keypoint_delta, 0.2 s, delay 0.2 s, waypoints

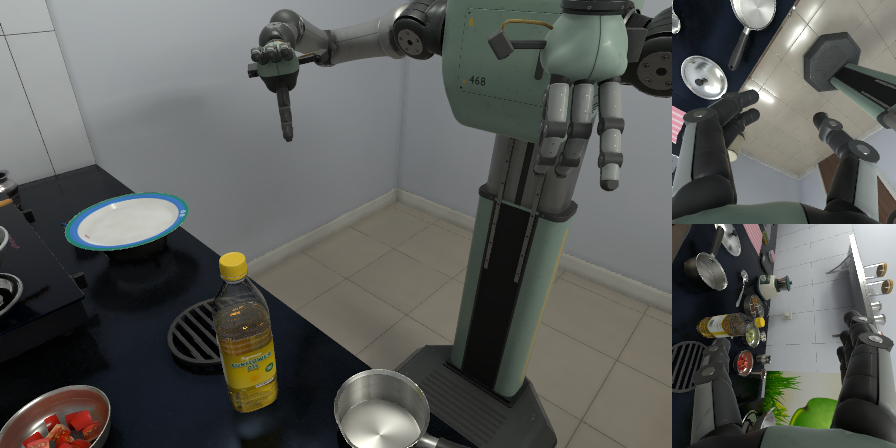R -98 194 753, 11 22 -97, -10 -97 -23, 126, tips 0 -75 145, 23 74 147, 0 74 147, -23 74 147. L 254 191 482, 0 100 0, 19 0 98, 63, tips 0 44 145, 23 -36 146, 0 -36 146, -23 -102 130. Camera 625, -1 51 86, 100 1 0

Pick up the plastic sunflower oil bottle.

R448596483541413454427443535i500500500m500500500r500500500 L500501499498499495501499504t500497500i500497501m500497501r500498499
